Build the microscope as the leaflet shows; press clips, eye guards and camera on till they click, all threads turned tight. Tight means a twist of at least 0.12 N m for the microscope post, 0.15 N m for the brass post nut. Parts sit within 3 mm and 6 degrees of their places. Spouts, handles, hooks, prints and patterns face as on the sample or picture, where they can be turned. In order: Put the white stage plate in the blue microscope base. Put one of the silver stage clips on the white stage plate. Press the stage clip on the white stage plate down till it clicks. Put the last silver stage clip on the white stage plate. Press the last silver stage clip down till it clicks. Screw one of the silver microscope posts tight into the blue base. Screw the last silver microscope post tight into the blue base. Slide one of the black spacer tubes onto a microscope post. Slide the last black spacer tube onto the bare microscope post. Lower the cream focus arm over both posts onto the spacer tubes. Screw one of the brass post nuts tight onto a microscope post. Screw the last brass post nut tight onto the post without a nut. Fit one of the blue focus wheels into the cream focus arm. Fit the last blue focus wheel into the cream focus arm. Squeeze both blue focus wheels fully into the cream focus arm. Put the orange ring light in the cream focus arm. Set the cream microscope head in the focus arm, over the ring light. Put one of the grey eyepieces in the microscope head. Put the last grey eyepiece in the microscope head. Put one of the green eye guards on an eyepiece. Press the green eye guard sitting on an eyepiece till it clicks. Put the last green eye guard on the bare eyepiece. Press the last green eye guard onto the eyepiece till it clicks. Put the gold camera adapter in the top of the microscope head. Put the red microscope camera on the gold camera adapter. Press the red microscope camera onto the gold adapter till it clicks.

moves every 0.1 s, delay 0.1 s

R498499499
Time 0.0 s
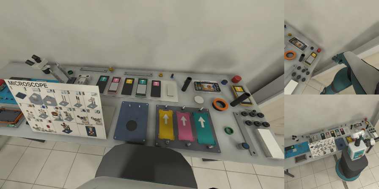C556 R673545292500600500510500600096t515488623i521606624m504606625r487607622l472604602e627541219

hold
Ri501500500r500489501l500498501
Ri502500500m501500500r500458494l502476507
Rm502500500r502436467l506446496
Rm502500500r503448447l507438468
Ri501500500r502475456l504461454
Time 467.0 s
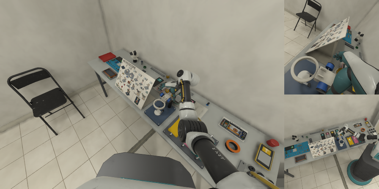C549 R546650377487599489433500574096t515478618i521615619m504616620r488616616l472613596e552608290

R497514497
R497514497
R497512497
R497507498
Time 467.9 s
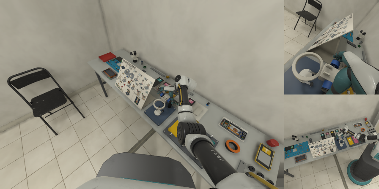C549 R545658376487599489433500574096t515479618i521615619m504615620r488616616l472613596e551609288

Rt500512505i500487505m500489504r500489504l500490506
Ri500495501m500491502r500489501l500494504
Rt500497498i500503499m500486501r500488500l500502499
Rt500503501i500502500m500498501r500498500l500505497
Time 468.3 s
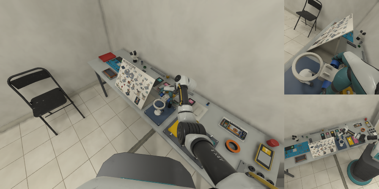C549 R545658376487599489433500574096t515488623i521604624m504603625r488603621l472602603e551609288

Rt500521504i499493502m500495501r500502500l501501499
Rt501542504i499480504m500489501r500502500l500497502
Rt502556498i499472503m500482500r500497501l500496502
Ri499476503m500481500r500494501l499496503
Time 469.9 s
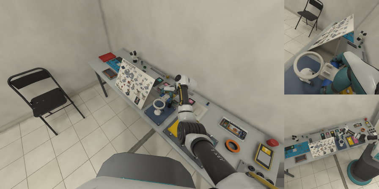C549 R545657376488599489432500573080t516496625i522592628m504592626r487591622l472605602e551609289

Rr500495500
Ri498482501m500487499r500496500
Rr500503500
Rt499555494
hold
Rr500494500
Ri499483501r500492500
Rr500495500l501491505
Rr500504500
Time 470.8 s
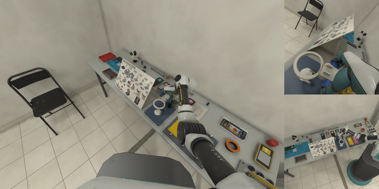C549 R545657376488599489432500573081t516496625i522592628m504592626r487591622l472605602e551609289

Rt498555494
Rr501503500
Rt498555495m501487499r501493500
hold
Rr500495500
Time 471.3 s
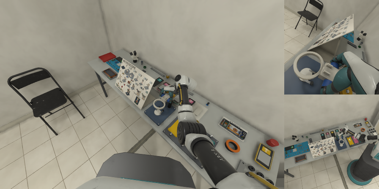C549 R545657376488599489432500573080t516497625i522592628m504592626r488592622l472605602e551609289

Rr500503500l501490505
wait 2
Ri498484501r500494500
Rr500493500
Rt498554495r500496500
Rr500503500l502491504
hold
Rt497554495
Rr500494500l501494503
Rt498554495r500492500l500495502
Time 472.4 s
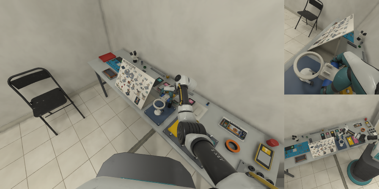C549 R545657376488599489432500573081t515497625i521593627m504592626r487594622l472603603e551609289

Rr500496500
Rr500503500l500494503
Rm501486499r501503500l500496502
Rr501501500
Rr501493500l500494503
hold
Rr500497500
R498500502r500502500
R499500502
R500500501i499484501r500499500
Rt499553495r500494500
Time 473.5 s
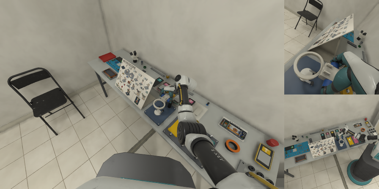C549 R546657376488599489432500574081t515497625i521593627m504593626r488594621l472603603e551609289

R501499501
R501499500r500499500
R502499500r500502500
R502498499
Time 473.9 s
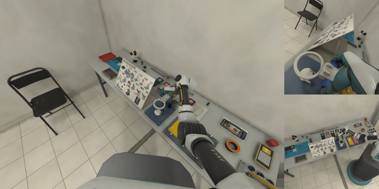C549 R546657376488599488432500574081t515498625i521594627m504593626r487593621l472603602e552609289

Rr501497501
Rr501493501
R502498500m501484499r501492501l500492504
Rm501484498
Rr501494500
hold
Rt498551495
Rr501495500
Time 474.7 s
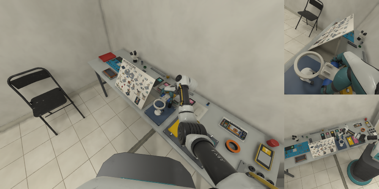C549 R546657375488599488432500573080t516498625i521594627m504594626r487593622l471605602e552609288

Rr501496500
hold
hold
Rr501495500
hold
Rt498550495
Rr501496500
Rm501483498l499491504
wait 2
Ri498482501l500493504
Rr501495501
hold
Ri498482502l500489505
Rr501493500
Rr501494500
Rl500492504
Rr501494500
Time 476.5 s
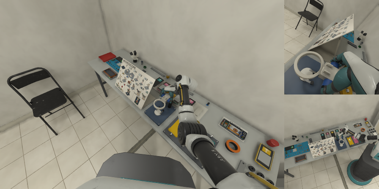C549 R546657375488599488432500573081t516498625i521595627m504594626r487592622l472602603e552610288

hold
Rl500491504
Rl500490504
hold
Rl500492504
Rl500494503
hold
Rl500491504
hold
Rl500492504
hold
Rm500483499
Rl500491504
hold
hold
Rm501483498
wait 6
Rr502494501l500493504
hold
Rr502493501l500491504
Rm501484498r501495500l501487506
hold
Rl500491504
Rr501494500
hold
Rl500492504
hold
hold
R499498499500500500500
Rl501490504
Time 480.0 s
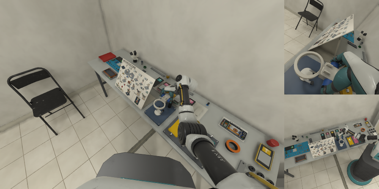C549 R546657375488599489431500573081t516498625i521595627m504593627r487592622l471603603e552609288

Rm501484499
Rl501492503
R499498499500500500500t497551495r502494500l501495503
hold
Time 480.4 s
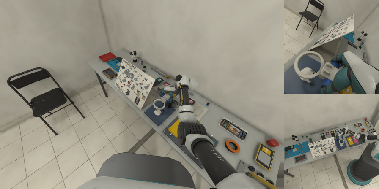C549 R546657375488599488431500572081t516498625i521595627m503594627r487592622l471602603e551609288

Rl501494503
Ri499482502l502490504
Rt497536499i499488501m501489499r501496500l501494503
Rt499510501i500496501m500497500r500499500l500499501
Rt500499500i500501500m500501500r500501500l500503498
Rt500497500i500503499m500504500r500504500l500504498
Rt500496499i499505498m500507500r500506500
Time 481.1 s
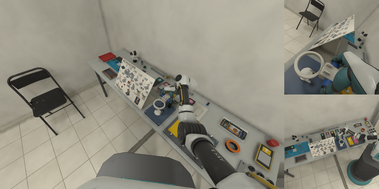C549 R546657375488599489431500572085t516495625i521597627m503594627r487593622l471605602e551609288

Rt499490496i499514494m500516497r501518497l500511492
Rt499489495i500516492m501513497r501515497l501508494
Rt499491496i500518489l501503497
Rt499497499i500505497l501496503
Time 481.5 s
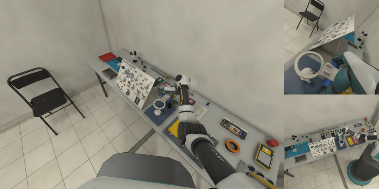C549 R546657375488599488431500572096t515485621i521610622m504609624r487609620l471614595e551609289

Ri500498501l500494505
Ri500495504
hold
Rm500500499
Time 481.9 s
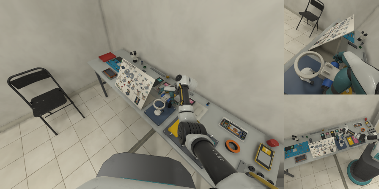C549 R546657375488599488431500572096t515484621i521611621m504610624r488611619l472609599e551609288

hold
hold
R502486500500503500500l501500500
R505474502
R506468503
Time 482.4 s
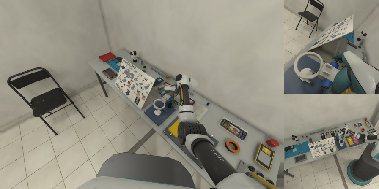C549 R547653376488599489433500574096t515484621i521610622m504610623r488611619l472608600e552609288

R504473502
R501483501
Rl499500500
hold
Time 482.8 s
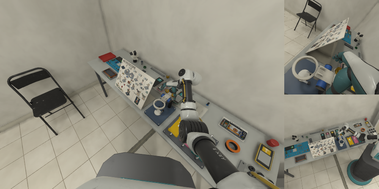C549 R548646377488599489433500574096t515484621i521610622m504610623r488611619l472608600e553608290

hold
Rl500502498
Ri501499500r500499500
Rt500501501i502498501m501499501r500478502l500494503
Rt500503502i502497502m501497502r501445489l503462506
Ri502497502m502496502r502434459l506437486
